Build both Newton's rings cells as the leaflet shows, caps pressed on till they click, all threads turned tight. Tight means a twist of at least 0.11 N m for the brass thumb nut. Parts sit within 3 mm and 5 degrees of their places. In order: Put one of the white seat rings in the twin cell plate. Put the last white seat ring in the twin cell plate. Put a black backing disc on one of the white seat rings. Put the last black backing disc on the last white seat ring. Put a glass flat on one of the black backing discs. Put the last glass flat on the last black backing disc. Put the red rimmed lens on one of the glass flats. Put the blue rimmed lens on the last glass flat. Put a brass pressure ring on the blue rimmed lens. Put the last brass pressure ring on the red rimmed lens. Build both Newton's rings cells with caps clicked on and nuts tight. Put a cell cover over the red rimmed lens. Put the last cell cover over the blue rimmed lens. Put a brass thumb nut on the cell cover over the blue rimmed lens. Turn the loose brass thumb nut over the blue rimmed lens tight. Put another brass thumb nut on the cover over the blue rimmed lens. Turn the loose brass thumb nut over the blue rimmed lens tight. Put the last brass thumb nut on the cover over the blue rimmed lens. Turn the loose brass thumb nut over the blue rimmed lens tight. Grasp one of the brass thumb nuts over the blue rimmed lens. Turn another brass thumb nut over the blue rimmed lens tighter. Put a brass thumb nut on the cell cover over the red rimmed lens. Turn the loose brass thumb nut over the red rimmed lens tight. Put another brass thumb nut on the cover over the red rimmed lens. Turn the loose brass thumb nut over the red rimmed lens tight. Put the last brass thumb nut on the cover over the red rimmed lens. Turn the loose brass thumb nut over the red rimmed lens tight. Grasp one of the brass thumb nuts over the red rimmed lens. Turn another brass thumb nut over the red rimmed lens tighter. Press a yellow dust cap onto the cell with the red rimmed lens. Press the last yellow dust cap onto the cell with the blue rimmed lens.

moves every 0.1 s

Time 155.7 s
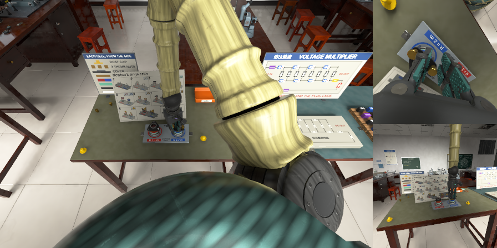C554 R485683385499600500412499453024e491506374 E462554

R492500522
R489500527
R488500525
R489500515
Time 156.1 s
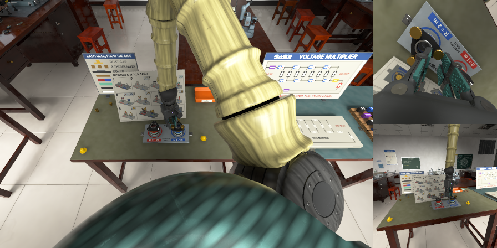C554 R480683394499600499412499453023e491507375 E462554

R492500501501500499500
R499500487
R507499478
R511499473
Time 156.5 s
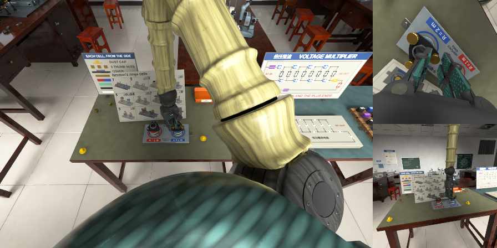C554 R481683388500600500412500453024e488507373 E462554

R511499474
R511499485
R509499498
R500499512
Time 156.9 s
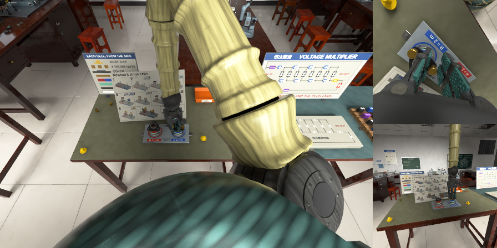C554 R485683385500600500412500453024e490506374 E462554

R492500522
R489500527
R488500525
R489500514
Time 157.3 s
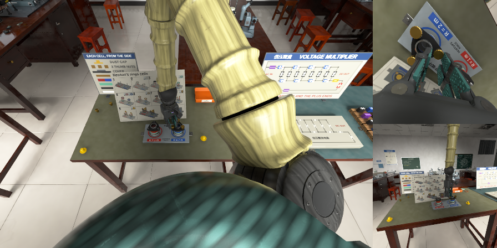C554 R481683393500600499412500453024e491507375 E462554

R492500501
R500500487
R508499478
R511499473
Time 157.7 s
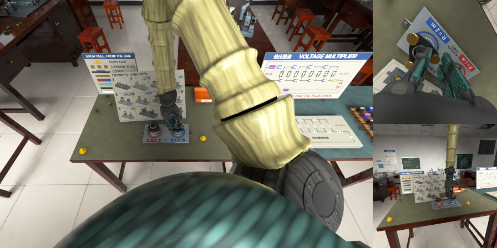C554 R481683390500600500412500453024e488507373 E462554

R511499474
R510499485
R508499499
R501500512
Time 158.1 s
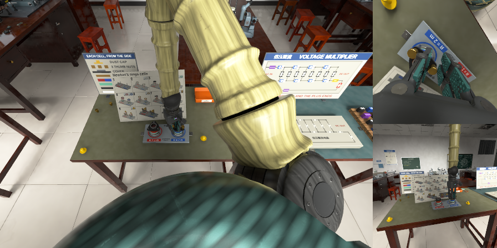C554 R485683385500600500412500453024e490506374 E462554

R493500521
R489500527
R488500525
R489500515
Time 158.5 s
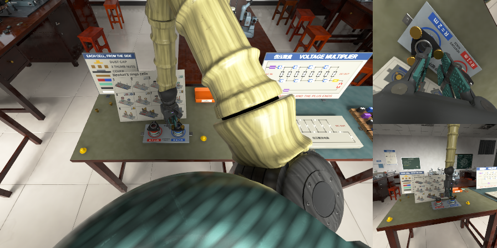C554 R480683394500600499412499453023e491507375 E462554

R492500501
R499500487
R508499478
R511499473
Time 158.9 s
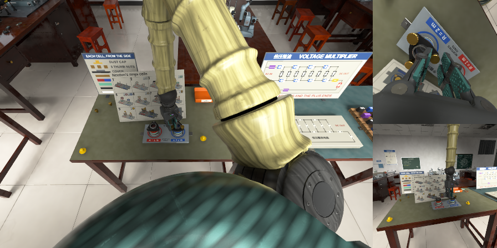C554 R481683388500600500412500453023e488507373 E462554

R511499474
R511499484
R509499497
R500500512
